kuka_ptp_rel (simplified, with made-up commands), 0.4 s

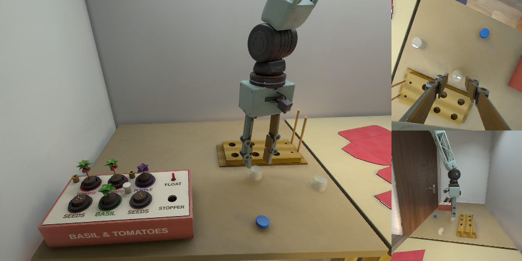R joints 59 51 105 0 25 16, 419 -662 77, 0 0 -100, 97 26 0, 58. Torso joints 221. Base. Camera 606 -108 487, 1 -88 -48, -100 1 -4

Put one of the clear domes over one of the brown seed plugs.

PTP_REL {A1 -0.02, A2 2.70, A3 -0.32, A4 -0.05, A5 -2.38, A6 0.08}
